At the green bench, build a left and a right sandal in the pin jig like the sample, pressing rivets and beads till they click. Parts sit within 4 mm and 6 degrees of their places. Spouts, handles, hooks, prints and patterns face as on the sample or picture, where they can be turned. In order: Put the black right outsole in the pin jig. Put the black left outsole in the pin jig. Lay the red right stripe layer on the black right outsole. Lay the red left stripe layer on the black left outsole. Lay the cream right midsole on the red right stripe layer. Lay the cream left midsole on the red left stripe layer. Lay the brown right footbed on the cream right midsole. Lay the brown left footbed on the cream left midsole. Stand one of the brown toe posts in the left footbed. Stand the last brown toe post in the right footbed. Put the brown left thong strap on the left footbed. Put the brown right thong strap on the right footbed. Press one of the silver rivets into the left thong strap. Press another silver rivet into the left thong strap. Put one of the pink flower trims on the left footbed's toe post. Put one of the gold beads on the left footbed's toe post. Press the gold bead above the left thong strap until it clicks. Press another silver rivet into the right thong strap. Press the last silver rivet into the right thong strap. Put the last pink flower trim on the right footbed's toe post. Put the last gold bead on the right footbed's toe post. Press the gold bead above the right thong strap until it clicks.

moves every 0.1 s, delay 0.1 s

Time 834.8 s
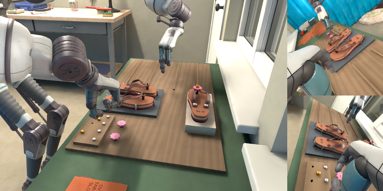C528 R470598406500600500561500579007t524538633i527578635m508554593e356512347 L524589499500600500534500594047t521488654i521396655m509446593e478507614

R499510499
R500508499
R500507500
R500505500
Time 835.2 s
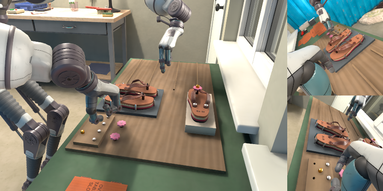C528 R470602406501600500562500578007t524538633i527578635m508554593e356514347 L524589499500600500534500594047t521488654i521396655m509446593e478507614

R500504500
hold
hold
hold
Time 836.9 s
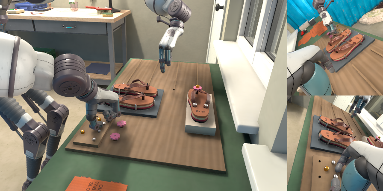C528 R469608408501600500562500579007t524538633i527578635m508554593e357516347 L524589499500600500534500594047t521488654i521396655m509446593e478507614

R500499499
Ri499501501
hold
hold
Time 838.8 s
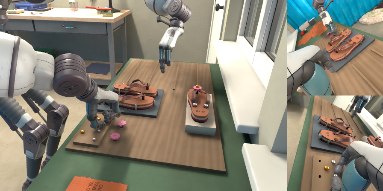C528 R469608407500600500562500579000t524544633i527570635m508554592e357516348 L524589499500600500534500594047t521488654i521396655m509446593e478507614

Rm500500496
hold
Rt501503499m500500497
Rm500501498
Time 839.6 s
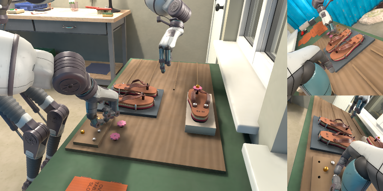C528 R469606407500600500562501579000t524545633i527570635m509555585e357515347 L524590499500600500534500594047t521488654i521396655m509446593e478507614

R502471508500499500500t501505498m500500497
R506469521500496500500
R510475535500494500500t501506497i501494497m500501497
R513487547500491500500e533503504
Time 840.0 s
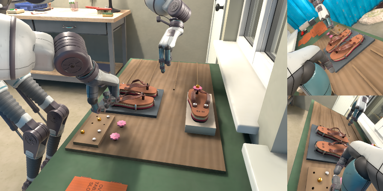C528 R471593415500600500558500581000t524545633i527569636m509555581e359513347 L524589499500600500534500594047t521488654i521396655m509446593e478507614

R515497553500490501500
R515500556501490501500
R515500555501490500500
R514500555500490500500
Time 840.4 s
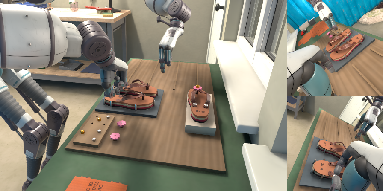C528 R477592438499600500546500589000t524545633i527569636m509556580e377517351 L524590499500600500534500594047t521488654i521396655m509446593e478507614

R514500555500490500500m500500499e547508516
R515500555500490499500e548506519
R514501553501490499500e545507520
R513502548501491500500
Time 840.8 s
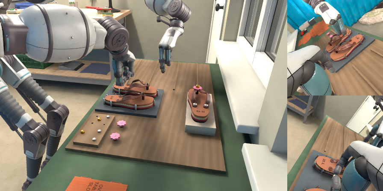C528 R482593461500600500532500595000t524545633i527569636m509556579e397520360 L524589499500600500534500594047t521488654i521396655m509446593e478507614

R510504538500493500500
R507506524500495500500
R503508512
R501505504
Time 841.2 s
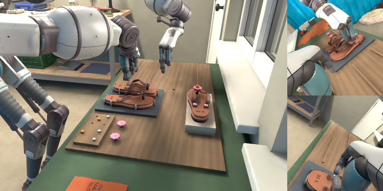C528 R485595472499600500525501597000t524545633i527569636m509556579e406523365 L524589499500600500534500594047t521488654i521396655m509446593e478507614

hold
R500499500500500499500
hold
R500500500
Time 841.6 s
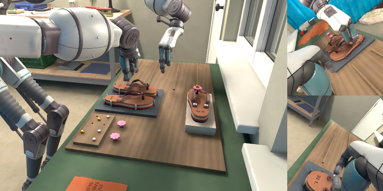C528 R485595473500600500525500597000t524545633i527569636m509556579e407524366 L524589499500600500534500594047t521488654i521396655m509446593e478507614

R500501500
R499503501
R498505501
R497505501
R498505501
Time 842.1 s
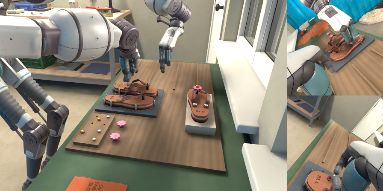C528 R485597473500600500525500597000t524545633i527569636m509556579e407525366 L524589499500600500534500594047t521488654i521396655m509446593e478507614

R498505501
R499505501
R500505500
R500504500
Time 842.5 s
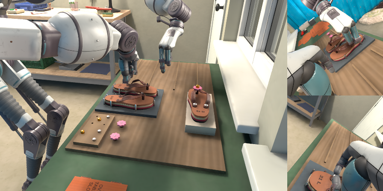C528 R484598474500600500525500597000t524545633i527569636m509556579e406525366 L524589499500600500534500594047t521488654i521396655m509446593e478507614

R499504500
R499504500
R500505499
hold
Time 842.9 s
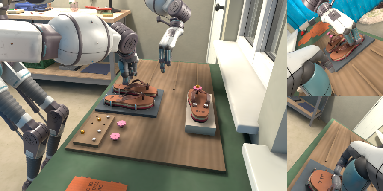C528 R484600473500600500525500597000t524545633i527569636m509556579e406526366 L524589499500600500534500594047t521488654i521396655m509446593e478507614

R500502500
hold
hold
R500505500t501507497i501493496
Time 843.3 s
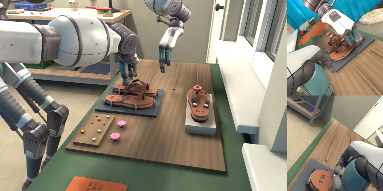C528 R484601473500600500525500597000t524545633i527569636m509556579e406527366 L524589499500600500534500594047t521488654i521396655m509446593e478507614

R500508500t502513494i502488493m500500501
R500510500t503517492i503485491
R500512500
R500515500t502517492i503484491m500500499
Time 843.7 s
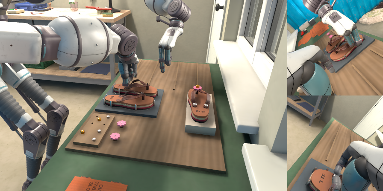C528 R484601473500600500525500597000t525544633i528569635m509556580e406527366 L523589499501600500534500594047t521488654i521396655m509446593e478507614

R499517500
R499517500e501503501
hold
hold
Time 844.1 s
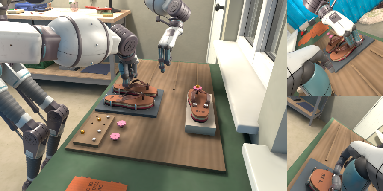C528 R484602474501600500525500597000t525544632i529569634m509556579e407526366 L523589499501600500534500594047t521488654i521396655m509446593e478507614

R499509499t501513495i501488494
R499502499t500505499i500496499
R500498499t500499500i501500500
R500495499i501501500
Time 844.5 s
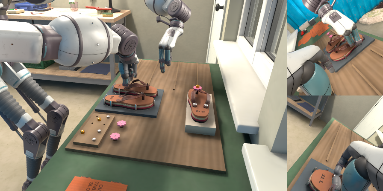C528 R484601474500600500525500597000t524544632i528569635m509556579e407526366 L524590499500600500534500594047t521488654i521396655m509446593e478507614

R500495500t500498499
Ri500502500
Rt500498500i499505500m500499505
Rt500499501m500498509
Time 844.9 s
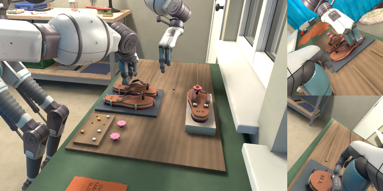C528 R484600473500600500525500597001t524542632i528571635m509556579e406526366 L524589499500600500534500594047t521488654i521396655m509446593e478507614

R500499499m500498509
R500493498t500500501i499502500m500500507
R499486495500501500500i499501501m500501505
R496482483500503500500m500501504
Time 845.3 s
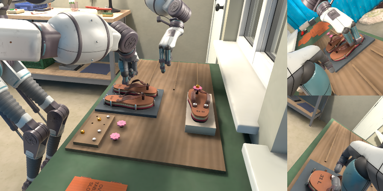C528 R484598473500600500525500597003t524541633i527575635m509554590e406525366 L524589499500600500534500594047t521488654i521396655m509446593e478507614

R493483470500505500500t500498500i500502500
R490488458500506500500t500497501i500503500e465487480
R489494451501507501500e460488480
R488498447501508501500t500498500
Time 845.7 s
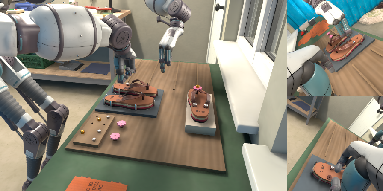C528 R481592457500600500533500594007t524539634i527578635m509555593e392520357 L524589499500600500534500594047t521488654i521396655m509446593e478507614

R488500447500508500500
R488501447499508500500
R488500447500508501500
R488500447500508501500
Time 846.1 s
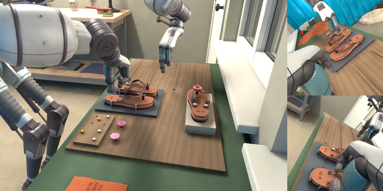C528 R477592437500600500543500590008t524538633i527579635m509555593e379518352 L524589499500600500534500594047t521488654i521396655m509446593e478507614

R488501447500509500500e461489491
R488501447499509500500e464488493
R489501448499508500500e468490495
R489504451500507500500
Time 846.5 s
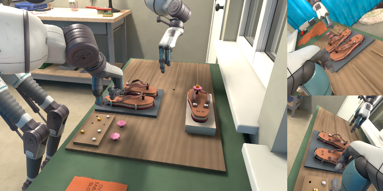C528 R472592415500600500554500584008t524538633i527579635m509555593e362514348 L524589499500600500534500594047t521488654i521396655m509446593e478507614

R490510455500507500500
R492516465500506500500
R495522475499504501500
R497522487
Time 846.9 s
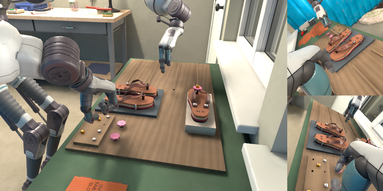C528 R468598397500600500562500579008t524538633i527579635m509555593e351512347 L524589499500600500534500594047t521488654i521396655m509446593e478507614

R500517495
R500510500
R500504500500500499500
R500500500
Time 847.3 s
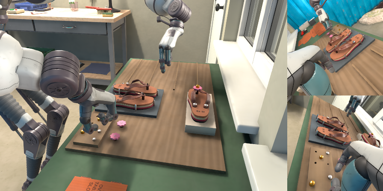C528 R468603395499600500562501578008t524538633i527579635m509555593e352513347 L524589499500600500534500594047t521488654i521396655m509446593e478507614

hold
R500500501
R499505503
R497511505
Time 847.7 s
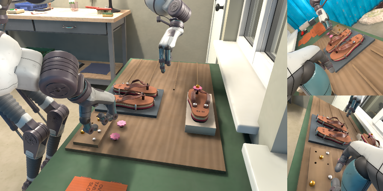C528 R468603396500600500562500578008t524538633i527579635m509555593e352514347 L524589499500600500534500594047t521488654i521396655m509446593e478507614

R497514504
R498513502
R500508501
hold
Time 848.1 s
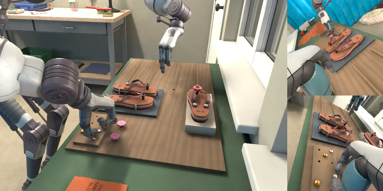C528 R467608397500600500562500578008t524538633i527579635m509555593e352515347 L524589499500600500534500594047t521488654i521396655m509446593e478507614

hold
Rt500502500i500498500
Rt500506500i500495500
Ri500495500
Ri500495500
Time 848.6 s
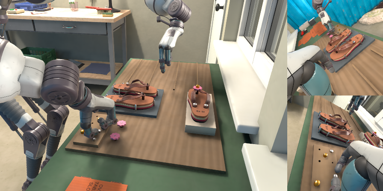C528 R467608397500600500562500578001t524543633i527574635m509555593e353515347 L524589499500600500534500594047t521488654i521396655m509446593e478507614

Rt500502500i501495500
Rt500502500i501495500
Rt500503500i501495500
Rt500500499i500499499
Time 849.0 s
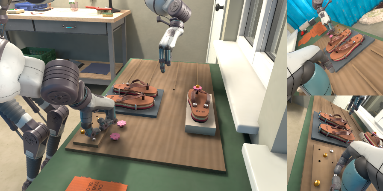C528 R467608397500600500562500578000t524544634i527570636m509555593e353515347 L524589499500600500534500594047t521488654i521396655m509446593e478507614

Rt500502498i500498498m500500497
Rm500499496
Rt500503499i500497499
Rt501504499i501496499m500500496
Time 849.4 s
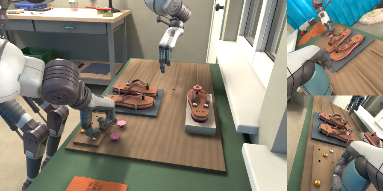C528 R467608397500600500562500578000t524544633i527569635m509554590e353515347 L524589499500600500534500594047t521488654i521396655m509446593e478507614

Rm500500496
Rt501505498i501495498m500500496
Rt501506498m500500496
R499500500
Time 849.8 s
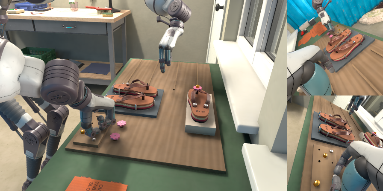C528 R467608397500600500562500578000t524544633i528569635m509554585e353515347 L524589499500600500534500594047t521488654i521396655m509446593e478507614

R499495500m500500496
R500489500
R500481500m500501497
R501474503500499500500
